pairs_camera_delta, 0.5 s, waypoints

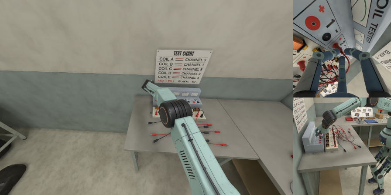R 168 1 870, 63 32 71, 64 -73 -24, 15, tips 0 -16 147, 13 8 147, -14 8 147. Base. Camera 691, 0 -75 -66

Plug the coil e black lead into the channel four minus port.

position x=-26 y=-42 z=-60 rotation rx=-0.4 ry=-1.0 rz=+1.1 grip=-1 thumb thumb_x=+0 thumb_y=+1 thumb_z=-1 index index_x=+1 index_y=+0 index_z=+0 middle middle_x=+0 middle_y=+0 middle_z=+0 | base forward=+0 left=+0 turn_left=+0.0
